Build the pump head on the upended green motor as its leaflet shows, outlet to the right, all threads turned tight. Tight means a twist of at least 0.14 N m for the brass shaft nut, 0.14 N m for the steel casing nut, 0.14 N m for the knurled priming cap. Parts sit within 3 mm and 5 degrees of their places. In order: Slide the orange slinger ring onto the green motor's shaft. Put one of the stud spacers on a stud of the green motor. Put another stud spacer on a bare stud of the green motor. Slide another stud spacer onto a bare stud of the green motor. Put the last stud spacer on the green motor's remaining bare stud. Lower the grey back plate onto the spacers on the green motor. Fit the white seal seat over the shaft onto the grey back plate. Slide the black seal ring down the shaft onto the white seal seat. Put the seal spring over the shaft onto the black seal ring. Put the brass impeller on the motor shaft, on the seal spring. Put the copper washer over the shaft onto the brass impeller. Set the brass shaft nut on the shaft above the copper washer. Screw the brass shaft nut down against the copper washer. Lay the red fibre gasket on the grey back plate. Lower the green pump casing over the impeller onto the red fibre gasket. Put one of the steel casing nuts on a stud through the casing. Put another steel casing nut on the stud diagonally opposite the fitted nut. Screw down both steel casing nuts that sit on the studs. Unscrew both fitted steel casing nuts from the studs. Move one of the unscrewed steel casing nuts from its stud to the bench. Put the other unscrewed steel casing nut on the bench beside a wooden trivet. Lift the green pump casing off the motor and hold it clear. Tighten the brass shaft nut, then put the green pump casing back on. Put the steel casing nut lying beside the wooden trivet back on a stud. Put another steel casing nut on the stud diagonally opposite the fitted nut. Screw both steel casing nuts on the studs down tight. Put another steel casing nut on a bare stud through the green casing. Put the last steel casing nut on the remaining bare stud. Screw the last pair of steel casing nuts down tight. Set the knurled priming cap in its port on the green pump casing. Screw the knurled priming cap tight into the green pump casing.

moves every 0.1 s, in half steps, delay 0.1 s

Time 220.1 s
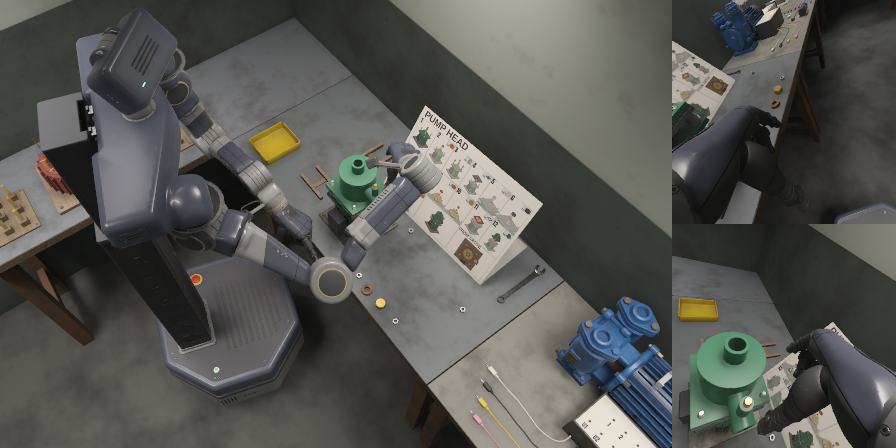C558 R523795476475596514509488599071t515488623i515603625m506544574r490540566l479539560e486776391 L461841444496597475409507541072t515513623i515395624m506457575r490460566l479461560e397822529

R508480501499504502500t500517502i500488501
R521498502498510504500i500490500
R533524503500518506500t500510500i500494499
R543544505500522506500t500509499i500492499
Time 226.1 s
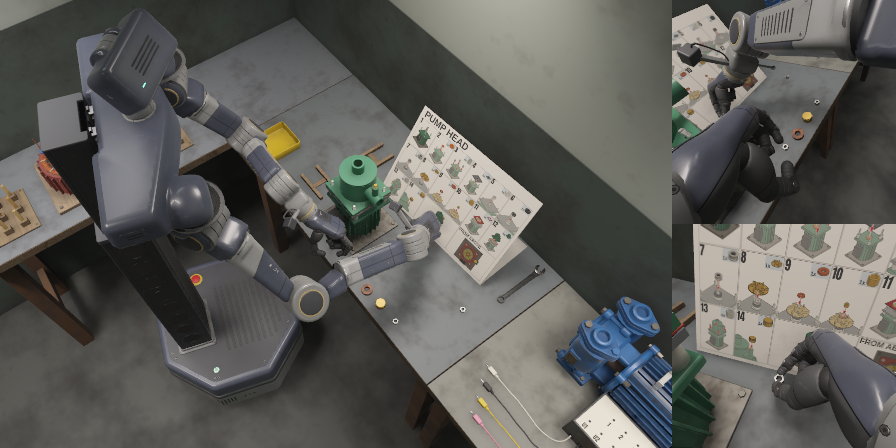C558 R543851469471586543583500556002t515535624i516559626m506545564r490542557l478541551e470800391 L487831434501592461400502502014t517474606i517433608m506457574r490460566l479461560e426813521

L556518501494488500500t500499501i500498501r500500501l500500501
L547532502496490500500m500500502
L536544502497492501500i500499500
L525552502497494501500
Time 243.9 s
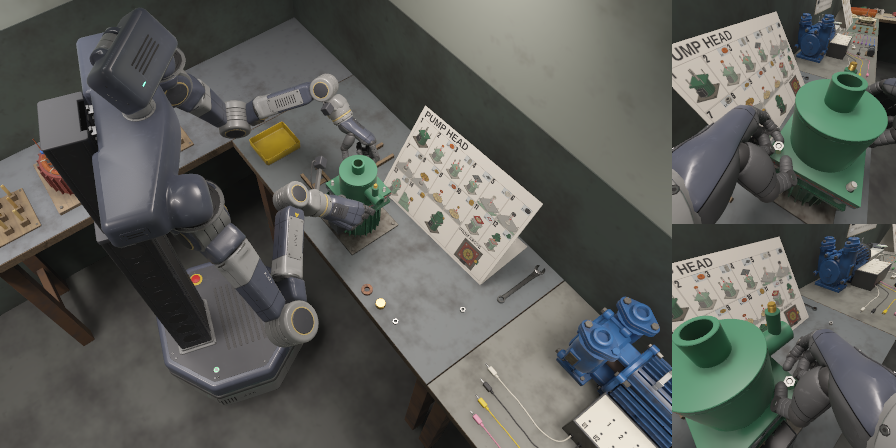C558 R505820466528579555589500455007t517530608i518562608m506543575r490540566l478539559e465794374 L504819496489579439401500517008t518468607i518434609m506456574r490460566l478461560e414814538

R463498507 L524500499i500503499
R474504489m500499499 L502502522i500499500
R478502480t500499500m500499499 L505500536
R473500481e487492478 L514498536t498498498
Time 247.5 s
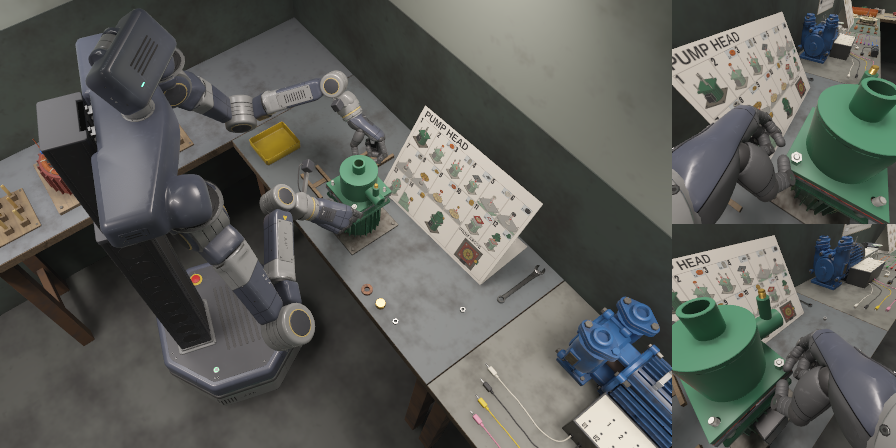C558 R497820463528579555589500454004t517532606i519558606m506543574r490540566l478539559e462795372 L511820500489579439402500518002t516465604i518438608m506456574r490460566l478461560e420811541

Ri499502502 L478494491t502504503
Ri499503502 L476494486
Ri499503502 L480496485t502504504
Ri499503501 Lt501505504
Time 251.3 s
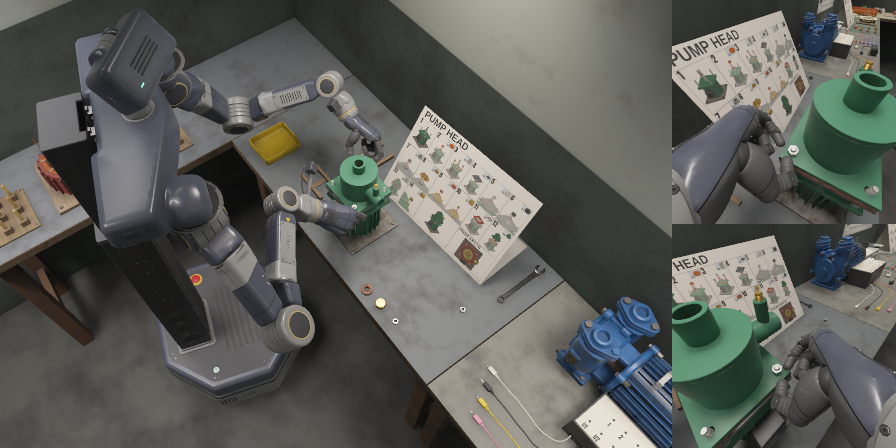C558 R500820461528579555589500455005t518532606i518562608m506543575r490540566l478539559e462793370 L507820501489579439402500517006t517468606i518438607m506456574r490460566l478461560e417812541

R508498523i500500499 L493498474
R518500529i500501500 L492500462t501501501i500502500
R527502524 L483502463i501504500
R498500521t501502500 L507500473i501506499
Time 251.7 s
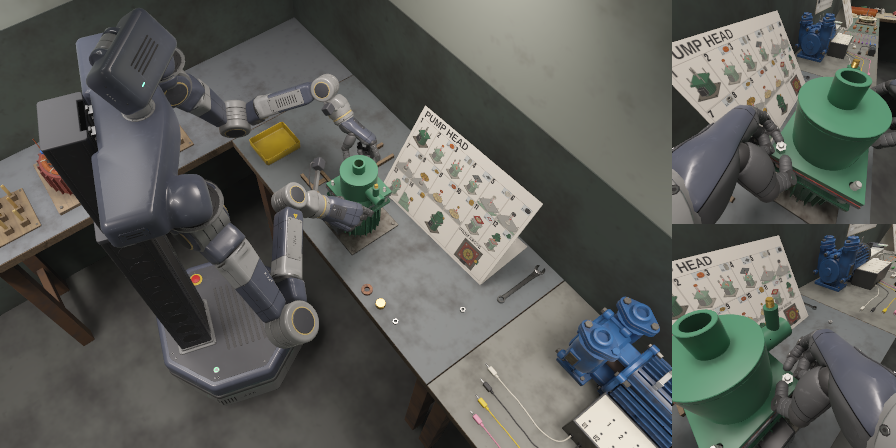C558 R504820466528579555589500455007t518531607i518562607m506543575r490540566l478539559e465793372 L505820496490579439401500517007t517467606i517434609m506456574r490460566l478461560e415814539

R461500521e510512528 L535500484i501506499
R463502507m500499499 L525502502
R479506487 L501502524i500499500
R480502479t500499500 L505498536
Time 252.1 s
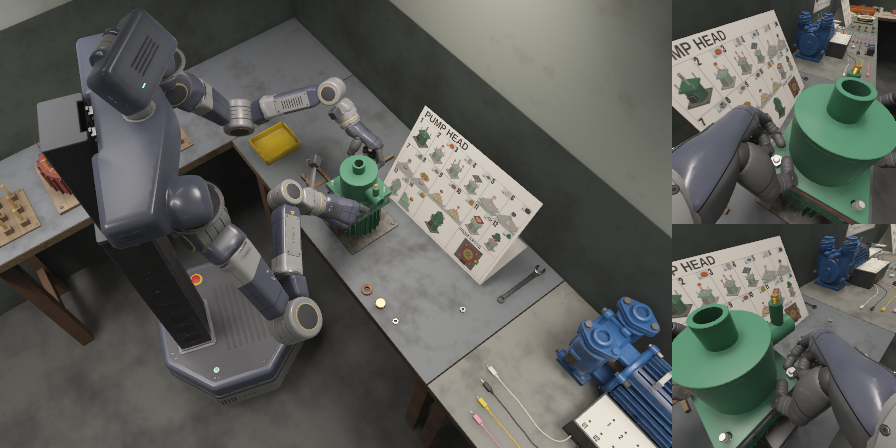C558 R501820466528579555589500454006t518533606i518563608m506544574r490540566l478539559e466794375 L509820494488579439402500518006t519469607i518440608m506456574r490460566l478461560e418812539

R472500480 L514498536i499498500
R496502477i500496499 L491498529t496496497
R528502479e494480472 L465498516t496495496
R527500498i500496499e508490497 L473500493
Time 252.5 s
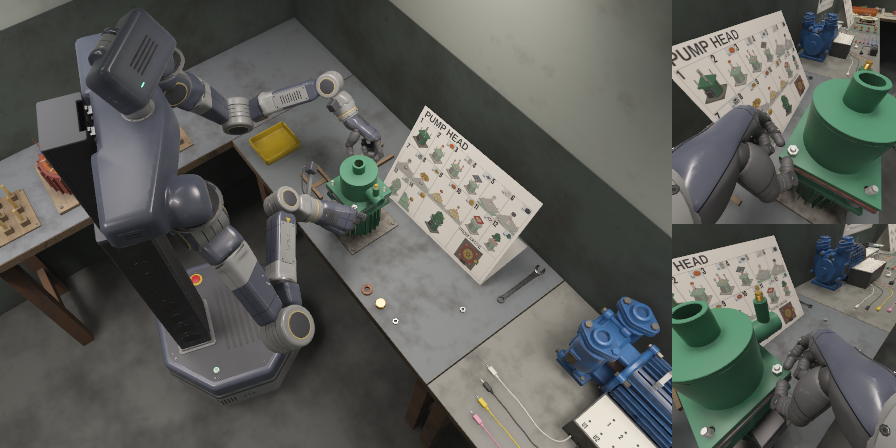C558 R500820461528579555589500455005t518532606i518561608m506543574r490540566l478539559e462793370 L507820501489579439402500517006t517468607i518438608m506456574r490460566l478461560e417812540

R509500521i500499500e518506525 L495500474t501500500
R518502529i500501500 L492500462t501501501i501503500
R526502526t502501500 L482502465i501505499
R500500522t501502500 L507500473i501506498
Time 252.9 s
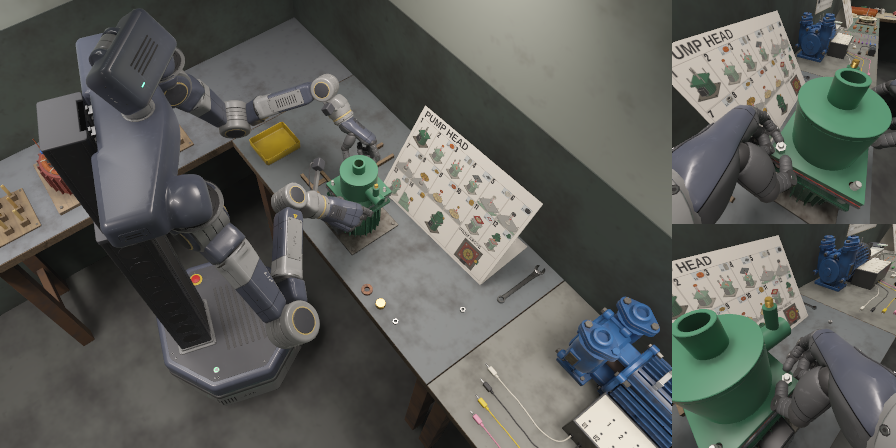C558 R504820465528579555589500455006t518531607i518561608m506543574r490540566l478539559e465792372 L504820496490579439401500517007t517467606i517434609m506456574r490460566l478461560e415814539

R463500522 L535500484i501507498e534480512
R465500507 L525502502i500502499
R480504485 L503500525i500499500
R479504477t500499500m500500502e485490472 L505498536
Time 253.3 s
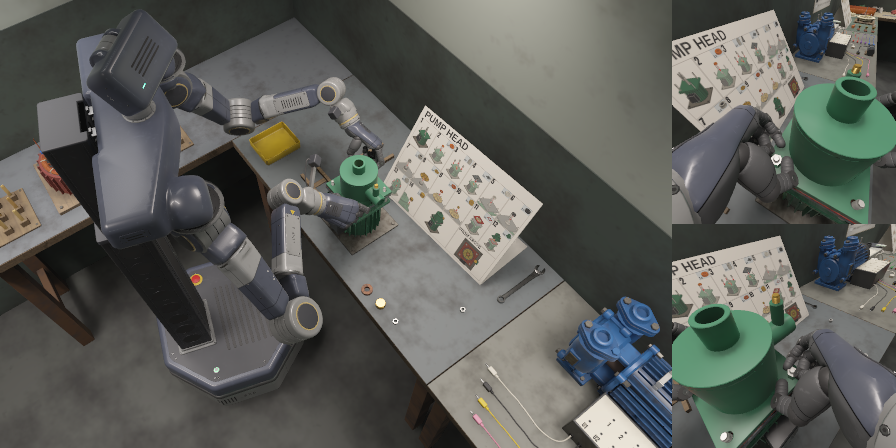C558 R501820467528579555589500455005t518533606i518563608m506543574r490540566l478539559e466795376 L508820494488579439402499518006t519469607i518440607m506456574r490460566l478461560e418812540

R470500477t499499500m500500501 L514498534t498497498
R495502476i500496498 L492498529t496496497
R530502480i500494498 L467498523t494494495
R530500501 L474500496t497497498
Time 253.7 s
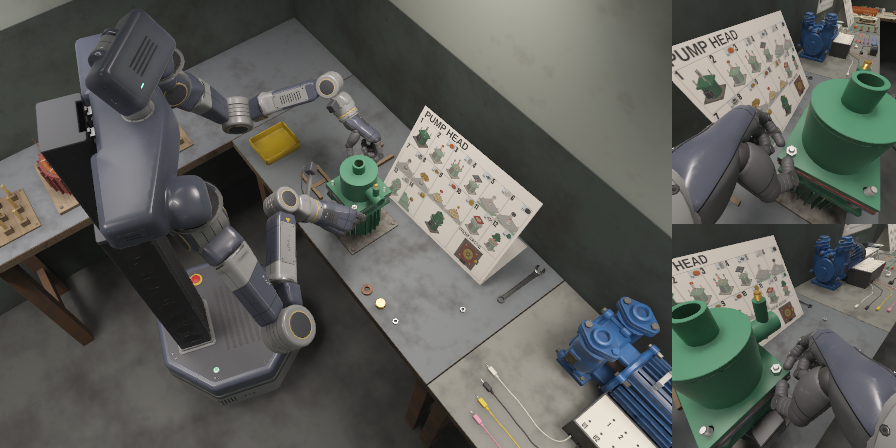C558 R500820461528579555589499455006t517532606i518562607m506543575r490540566l478539559e463792370 L507820500489579440402500517006t518468607i518439607m506456574r490460566l478461560e417812541

R508498523i500499500 L495498474t500500501
R517502528t502502500i500501500e524506531 L492498462t501501501
R523502522t502503500 L481500456i500500501
R495500517t501502500 L501500451i500501502
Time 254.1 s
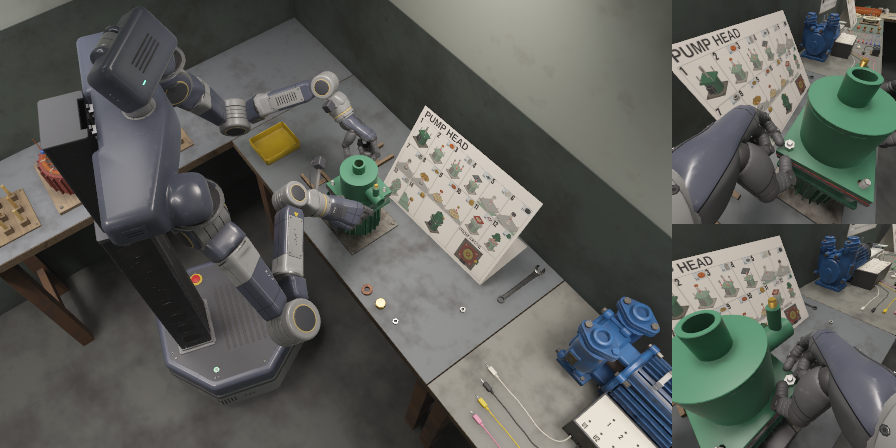C558 R505820466528579554589500455006t517532606i518561607m506543575r490540566l478539559e465792372 L505820500491579439401500515005t517467606i518437606m506456574r490460566l478461560e414814540

R463500517 L525498450i500502503
R464504505t504500501m500499500 L520500478
R480506485t501499501e492496484 L502500522i500501500
R480502481e487490473 L507500537t501499500i500500499
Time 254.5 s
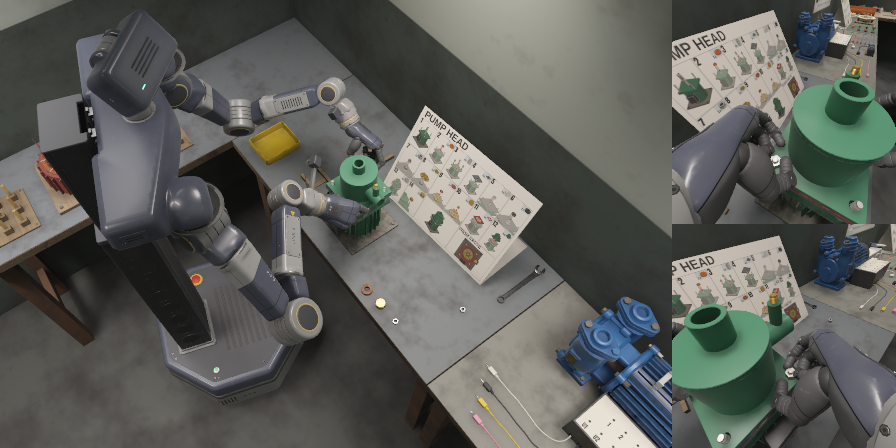C558 R501820466528579555589500454005t519533606i518563608m506543575r490540566l478539559e466794375 L508820494489579439402500518006t518469607i518438609m506456574r490460566l478461560e418812539

R467500485t499499500i500498500e486496481 L519498538
R471500492e493500491 L521498528t497496497
Ri500494499e498502499 Lt496494496
Ri501494498 Lt496492495
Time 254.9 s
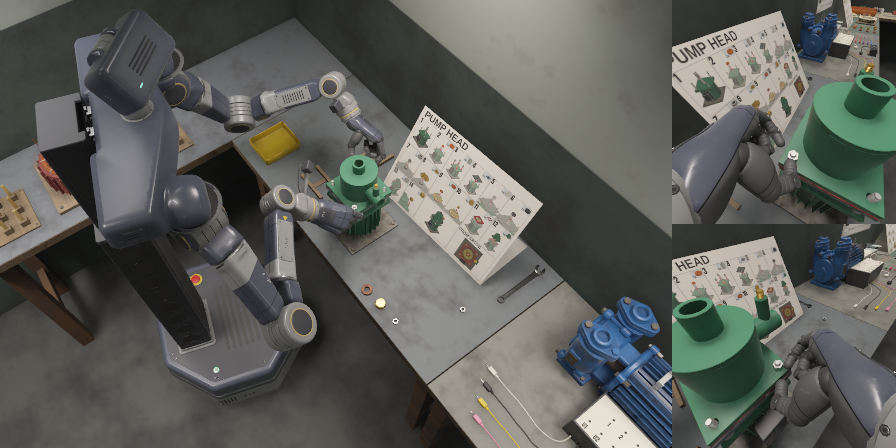C558 R496820463528579555589499455006t518532607i518563609m506543574r490540566l478539559e464793371 L510820500489579439402500518011t520473610i518438608m506456574r490460566l478461560e419811541

Ri500499499 L507500503t496491494
Lt496490493
Ri500501500 Lt496489493
R501502498 Lt496488492
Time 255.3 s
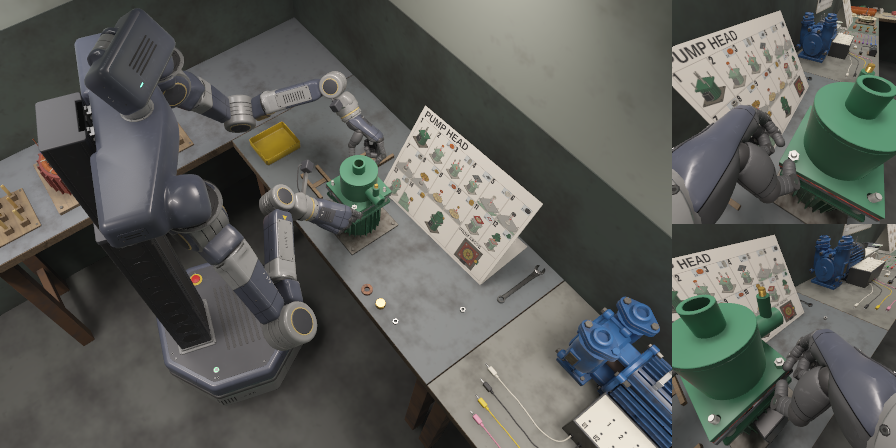C558 R496820463528579555589500455005t518532607i518561607m506543574r490540566l478539559e464793372 L510820499488579439402500518011t519473609i518438608m506456574r490460566l478461560e419811541

Lt496487492
hold
R503502499
hold
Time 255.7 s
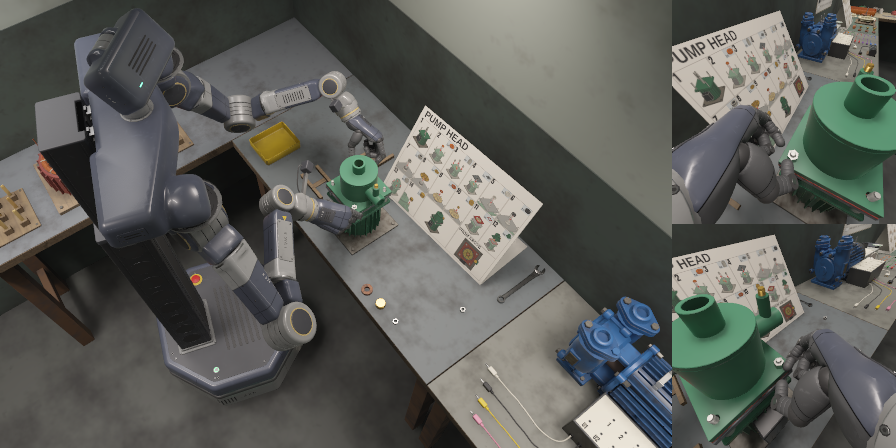C558 R496820463528579555589499455005t518532607i518561607m506543574r490540566l478539559e464793371 L509820499489579439402500518010t517472608i518438608m506456574r490460566l478461560e419811541

Lt498488494
Ri499501501
L509500504
L502496501t498488494
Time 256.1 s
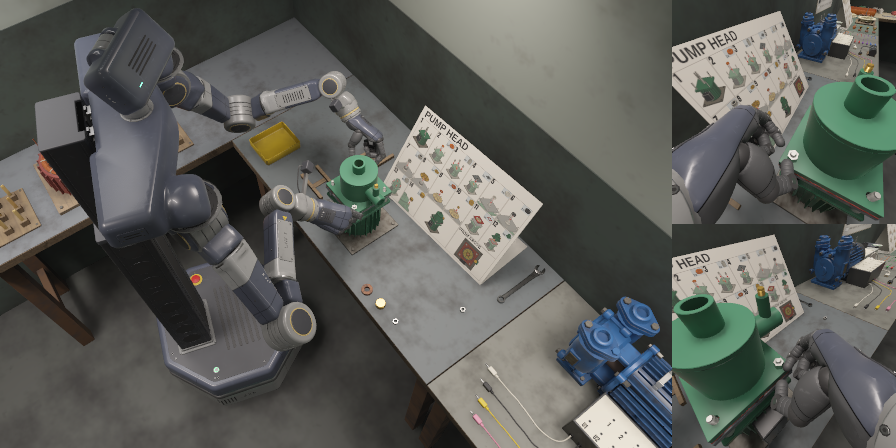C558 R496820463528579555589499454005t518532607i518561607m506543574r490540566l478539559e464793371 L509820499489579439402500518009t517472608i518438608m506456574r490460566l478461560e419811541

Ri499502502 L493494497t499488495
L487496490t501491496
L481498484t502503502
Ri499504502 L484498487t502506503
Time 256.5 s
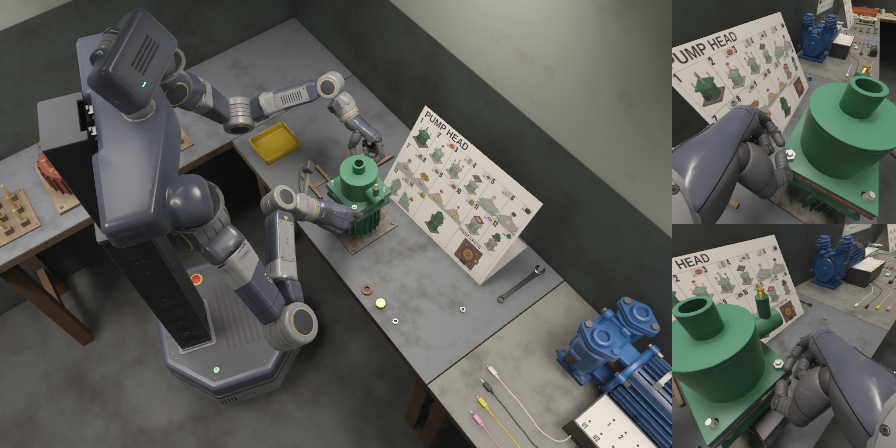C558 R497820463528579555589499454005t518532607i518560607m506543574r490540566l478539559e464793371 L508819499489579439401500517000t515460602i518438608m506456574r490460566l478461560e418812541

Lt503508504
R498502499 Lt502508505
Lt502507505
Lt500502501
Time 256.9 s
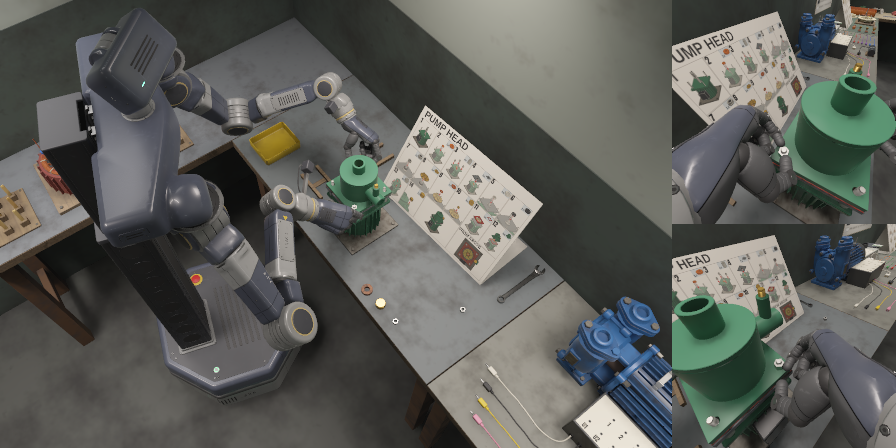C558 R497820463528579555589499455006t518532607i518562608m506543574r490540566l478539559e464793371 L507819497489579439402500518006t518468607i518438608m506456574r490460566l478461560e417813540

Rt500499500i499503502 Li500499500
R506502496t500497500i499507501 L500500500503502499500t499502499i499497500
R520502489 L499502502504504500500
R523502490504492502500i499507501 L499504502507504499500
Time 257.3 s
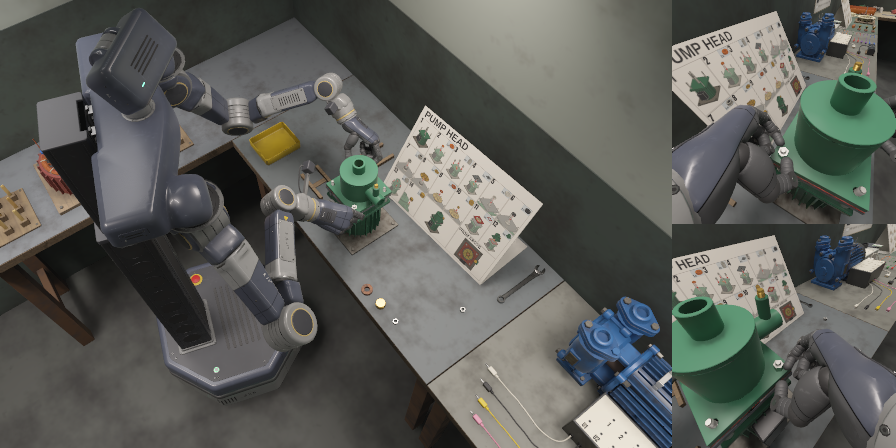C558 R498820462528579555589499455009t518530606i518564608m506543574r490540566l478539559e464793371 L507819497489580440402500519009t518470607i518436608m506456574r490460566l478461560e417812540

R514502497507478499500 L499504502507504499500t500499500i500501500
R506500502510470496500i500499500 L499502502504504500500t500495500i501505500
R500500504512468496500i501496499
R502500505512468498500e482450454 Lt500496500i501505500
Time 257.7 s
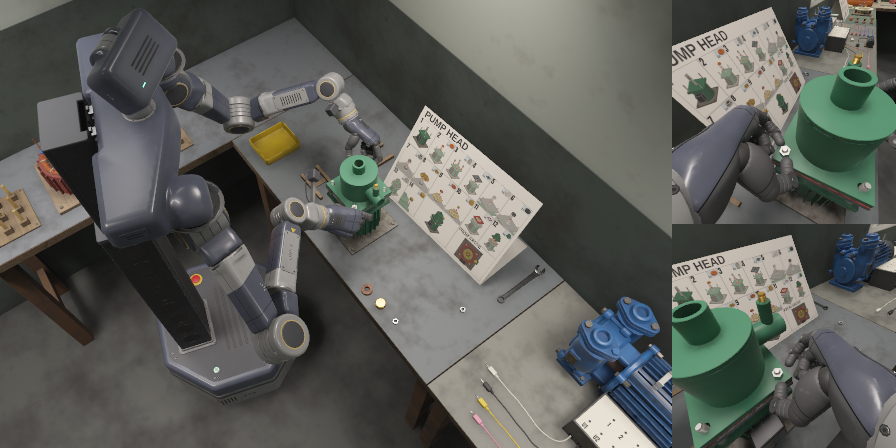C558 R501821462518574564596500472012t517529606i517568608m506543574r490540566l478539559e458785359 L507820498487582444402499521005t518468607i518439608m506456574r490460566l478461560e418811541

R502500505512466498500 Li500505500
R503500508512466498500t500503499i500497499m500500499r500500499 L499500502501510498500t500498500i499500500
R503500510512468498500t500505498i500496499m500500497r500500498l501500498 L500500500501526498500t500497497i501505497r500500499
R501500509510476497500t500504498r500500497 L500500500500536500500t501487492i503514491m500500497r500500497l501500498
